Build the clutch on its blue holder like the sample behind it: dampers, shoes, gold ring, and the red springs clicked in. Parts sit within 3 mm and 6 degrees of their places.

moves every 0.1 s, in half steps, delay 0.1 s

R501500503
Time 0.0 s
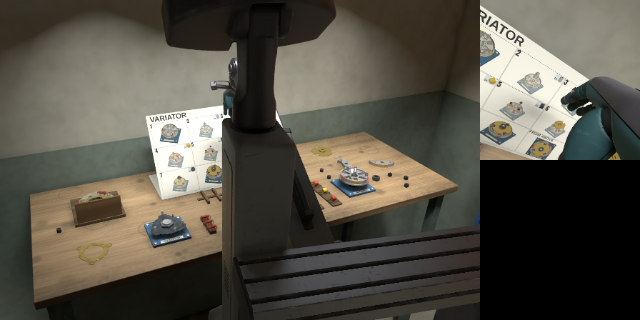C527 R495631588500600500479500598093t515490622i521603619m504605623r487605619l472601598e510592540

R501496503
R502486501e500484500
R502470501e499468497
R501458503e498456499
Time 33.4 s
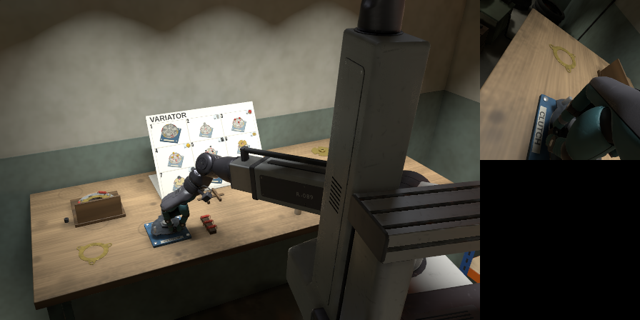C527 R455691515500600500401500488000t515537622i516560622m507533570r492528565l483531556e501638508

Rr499500500l499500500
Rr500500499l500500501
Rt500499500i500501500r500500499l500500501
Rt500497500i499503501l501500500
Rt500493500i499505501m500500505r500500503l500500502
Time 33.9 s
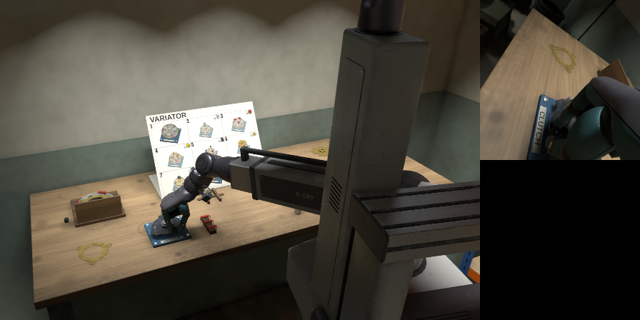C527 R455691515500600500401500488000t515534622i516563622m507533570r492528565l483531556e501638507

Rt500493499m499501510r500501505l500500508
Ri500501500m500501507r500501505l500500506
R501498503t500499500m499503510l500501509
R501486503t500501500r500501503l500501505
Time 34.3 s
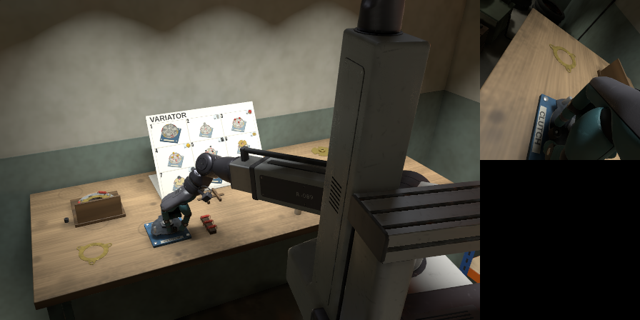C527 R455691515500600500401500488006t515528622i516565623m507534579r492529571l483531563e501638508

R499472504500502500500t500500501i500502500m499502507r499502507l500500505
R493466510502510501500m500501503r499502504l500500504
R481468519504522501500m500501502r499501503l500501503
R466478534506536500500r500500501l500501502
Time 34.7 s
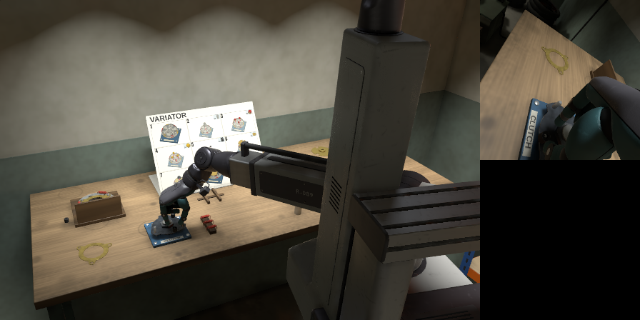C527 R453685518500600502400500497008t515528623i516567623m506536586r491531577l482531569e500632507

R453486548511548499500t500500499l500501502
R444488558513556498500l500501502
R435484561513560498500
R425480567512562495500
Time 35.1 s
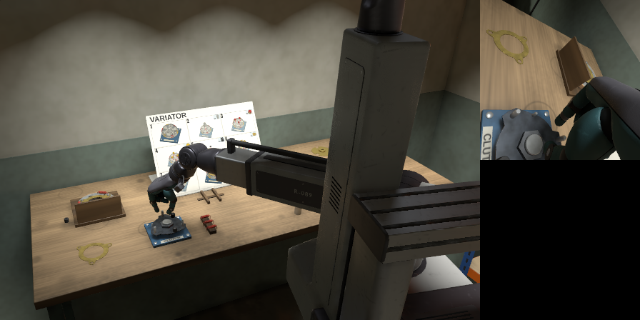C527 R441682529505599509407501537009t515528622i516567623m506536586r491531578l482532570e487630505

R419478573513564493500
R413478576513562493500
R411478577513560493500
R417480572509554492500
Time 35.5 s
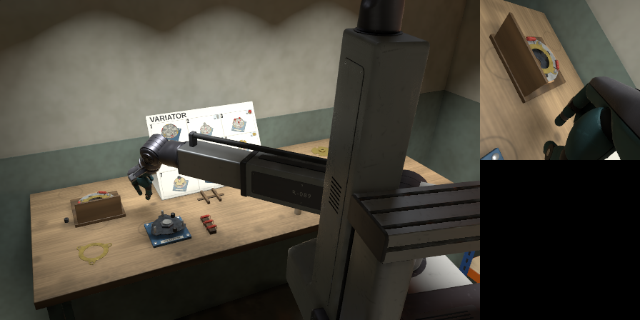C527 R422677546515598512434501575009t515528622i516567623m506536586r491531578l482532570e458626509

R428482563507546492500
R447486550506534494500
R462490534506522495500
R482494517503510497500
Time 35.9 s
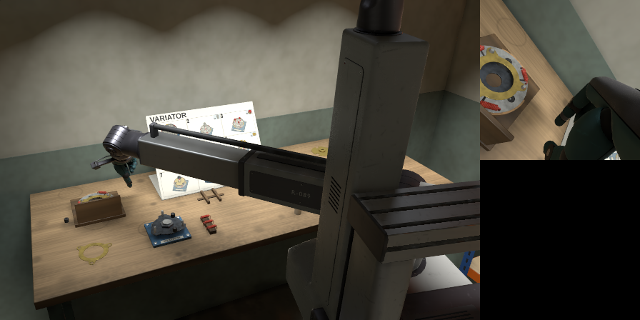C527 R410674556523597511457500590009t515528622i516567623m506536586r491531578l482532570e436624516

R496498505
hold
hold
hold
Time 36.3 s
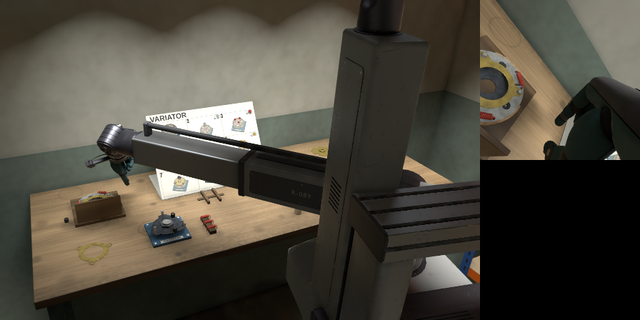C527 R409673557524596511458500591009t515528622i516567623m506536586r491531578l482532570e435624516

hold
hold
R502502501
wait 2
R501498503
hold
B500502500
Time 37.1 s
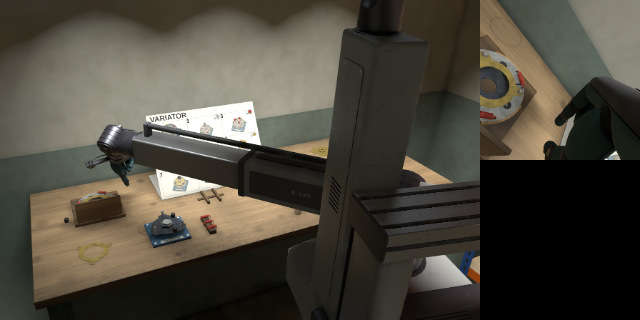C527 R409674557524596511458500591009t515528622i516567623m506536586r491531578l482532570e435624516

B498509500
B496518500
B494527500
B492535500
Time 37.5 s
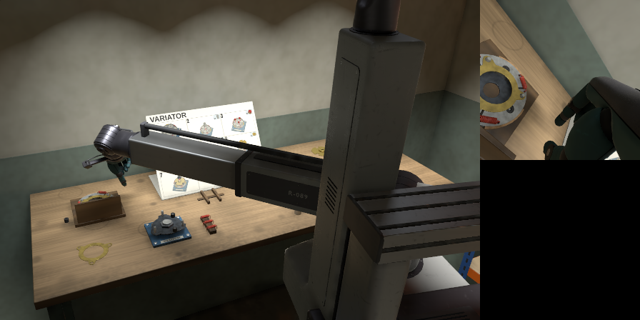C527 R404674554524597511458500591009t515528622i516567623m506536586r491531578l482532570e427624513

B491541499
B490544499
B489546500
B489547500
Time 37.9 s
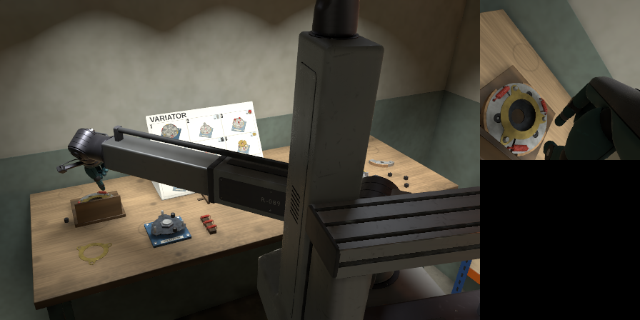C527 R387674547524596511458500591009t515528622i516567623m506536586r491531578l482532570e410624505

B490545499
B492540499
B493534500
B494526500
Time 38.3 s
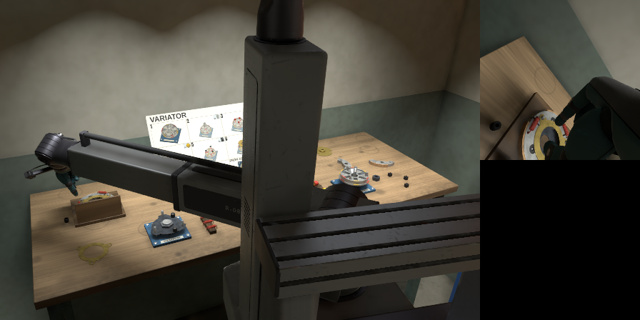C527 R369674539524596511458500591009t515528622i516567623m506536586r491531578l482532570e393624498

B496517500
B498508500
hold
hold
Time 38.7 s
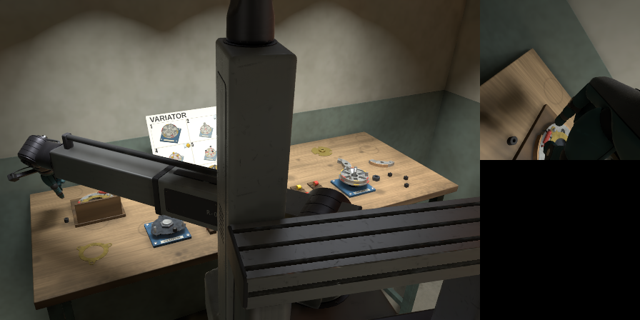C527 R363674536524596511458500591009t515528622i516567623m506536586r491531578l482532570e389624496

hold
hold
R499516502
R499534502
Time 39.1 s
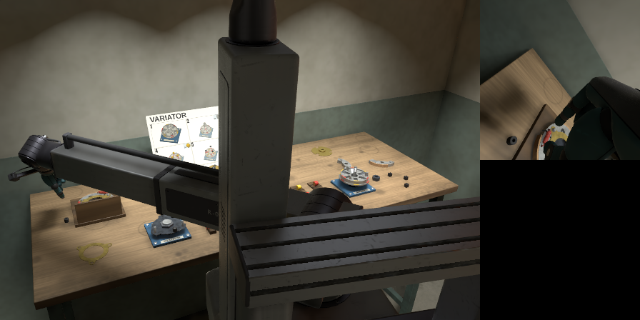C527 R363674536524596511458500591009t515528622i516567623m506536586r491531578l482532570e389625496

R498550499
R496556499
R498548499
R500536500
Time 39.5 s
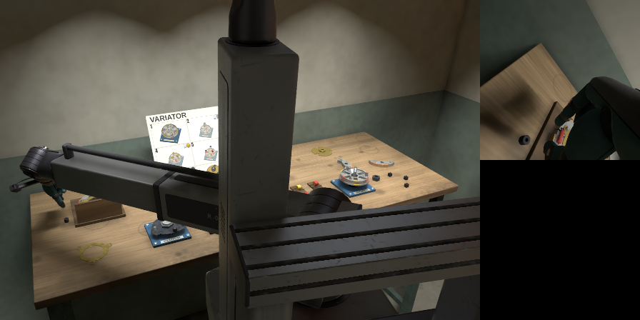C527 R363685536524596511458500591009t515528622i516567623m506536586r491531578l482532570e388635496

R499516502
hold
hold
R508518500499500502500
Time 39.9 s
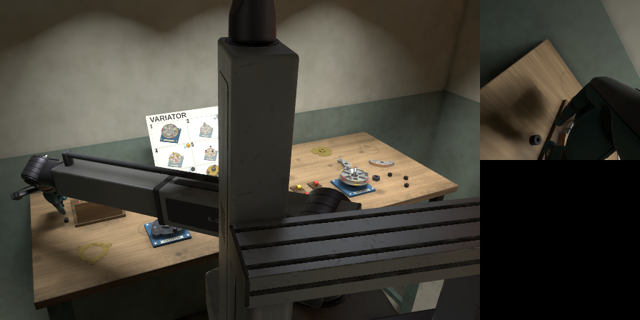C527 R362688536524596511458500591009t515528622i516567623m506536586r491531578l482532570e388637496

R513538500
R508538500
R504530501
R502526501
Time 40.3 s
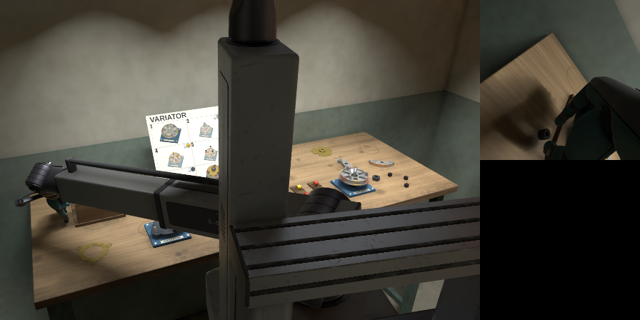C527 R364695536523597511458500591009t515528622i516567623m506536586r491531578l482532570e389644495

R501522503
R501512503
hold
Rt501500501
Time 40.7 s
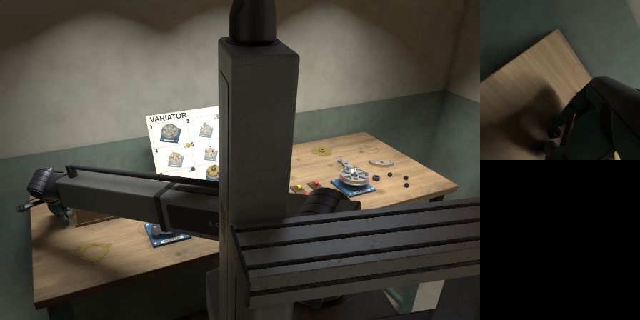C527 R364699535523597511458500591008t514528621i516567623m506536586r491531578l482532570e389646495

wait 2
Rt501500501
R501504503
R501502503t502500501
R501500503t501502500
Rt501505500i500499500
hold
Rt501505500
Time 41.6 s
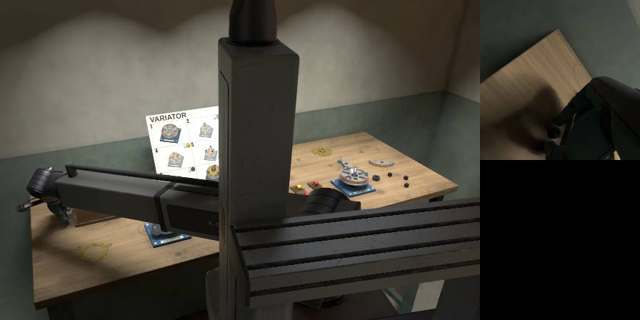C527 R364698535523597511458500591007t514530622i516567623m506536586r491531578l482532570e389646495

Rt501505500i500499500
Rt501505500
Rt501505500i500499500
Rt501505500i500498500
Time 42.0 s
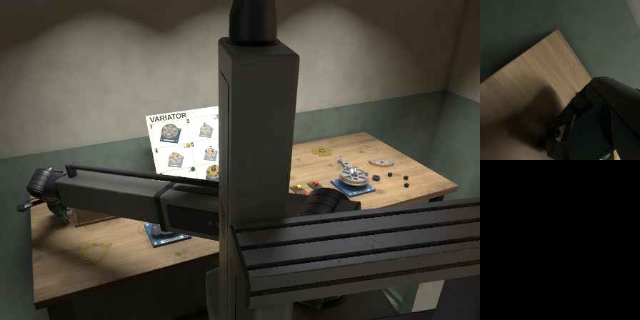C527 R364698535523597511458500591002t514534622i516566623m506536586r491531578l482532570e389646495

Rt501506500
Rt501506500i500498500
Rt501507499i500496499
Rt501507499i500495499
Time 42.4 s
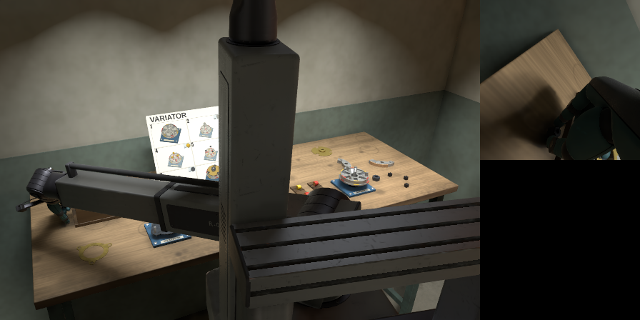C527 R364698535523597511458500591000t513537623i516564622m506537586r491531578l482532570e389646495

Rt502505498i500498500
Rt503511496i501493499m500499498r500499497l501500498
Rt503516493i502487497m500498496r500499496l501499496
Rt503517493i502485496m500498496r500499496l502499496
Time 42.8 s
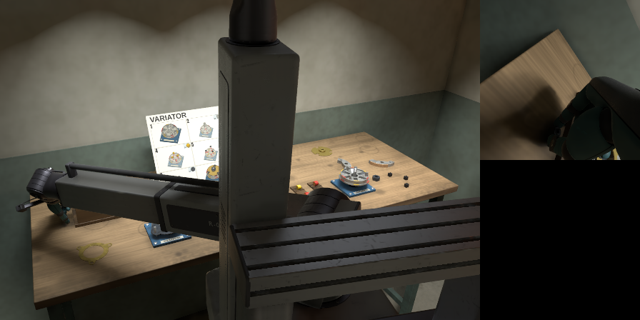C527 R364698535523597511458500591000t513539622i516562622m506536585r491531576l482532568e389646495

R503488505t503517493i502485496m500498496r500499496l502499496
R503464503m501498496r500499496l502500496
R506436502t503512496i502490498m501498496r500499496l501499496
R512414502498504499500t502508497i501494499m500498496r500499496l501499496
